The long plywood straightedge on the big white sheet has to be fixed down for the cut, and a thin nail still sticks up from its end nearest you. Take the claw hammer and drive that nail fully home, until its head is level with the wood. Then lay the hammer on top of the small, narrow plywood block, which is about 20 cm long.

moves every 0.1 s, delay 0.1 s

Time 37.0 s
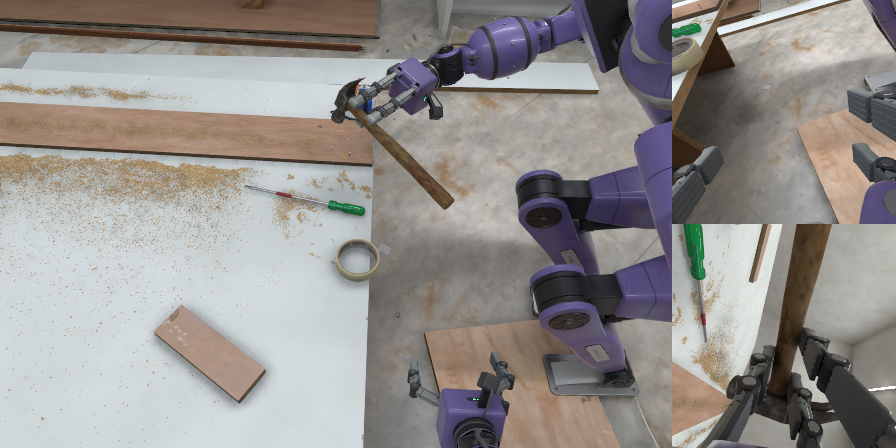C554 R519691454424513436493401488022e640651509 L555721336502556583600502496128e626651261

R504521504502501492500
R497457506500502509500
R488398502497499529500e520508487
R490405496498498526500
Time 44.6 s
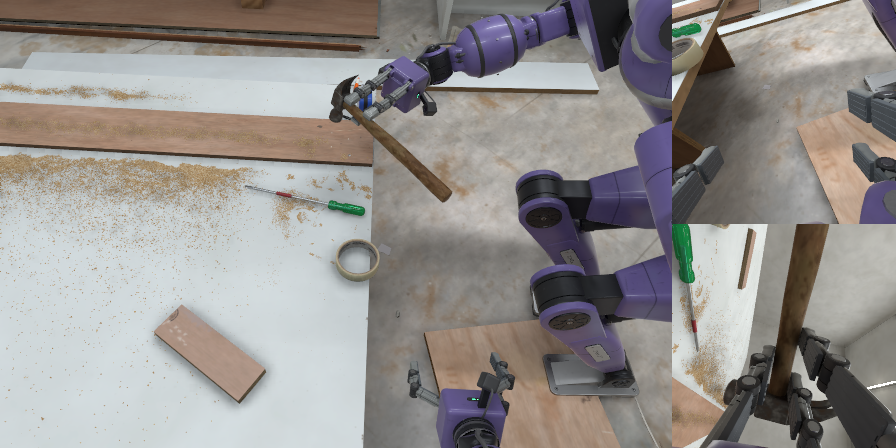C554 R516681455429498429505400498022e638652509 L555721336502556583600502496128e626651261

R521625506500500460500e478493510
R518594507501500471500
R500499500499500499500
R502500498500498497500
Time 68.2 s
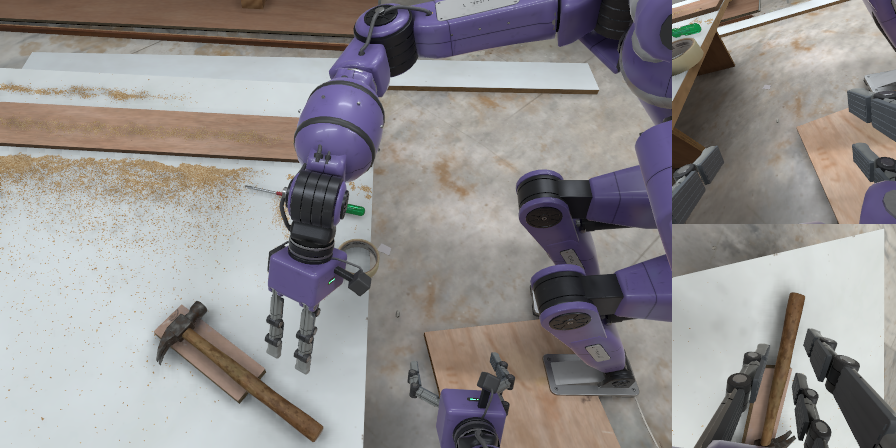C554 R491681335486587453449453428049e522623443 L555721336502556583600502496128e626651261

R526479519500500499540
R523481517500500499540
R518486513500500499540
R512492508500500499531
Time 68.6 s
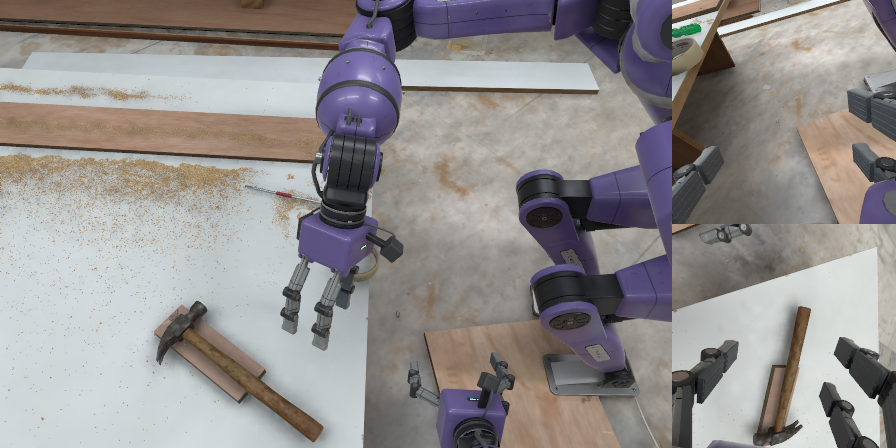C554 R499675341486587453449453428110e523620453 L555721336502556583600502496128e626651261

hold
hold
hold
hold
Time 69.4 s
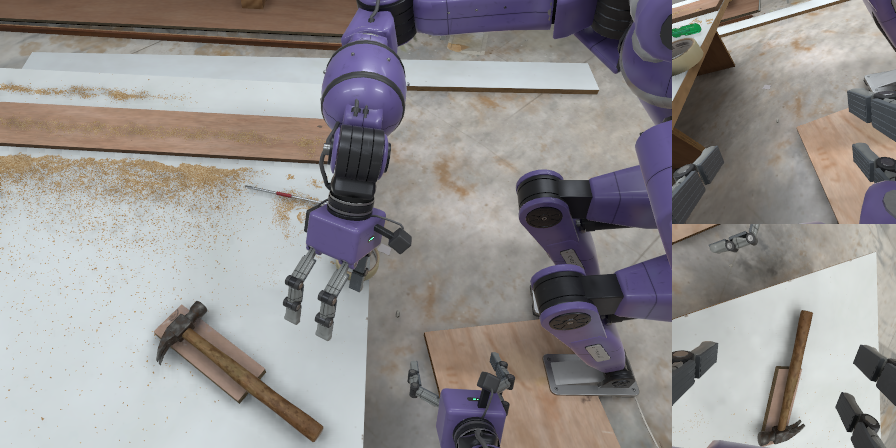C554 R501674342487587453448453428128e523620454 L555721336502556583600502496128e626651261

hold
hold
hold
hold
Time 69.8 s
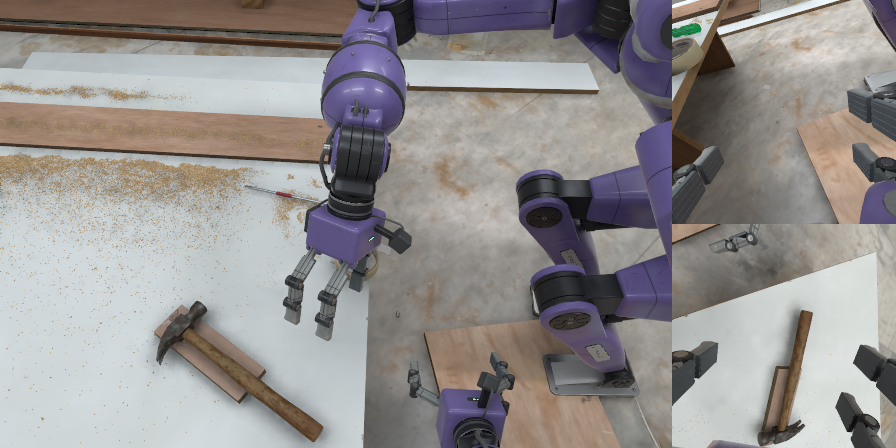C554 R501674342487587453448453428128e523620454 L555721336502556583600502496128e626651261

done
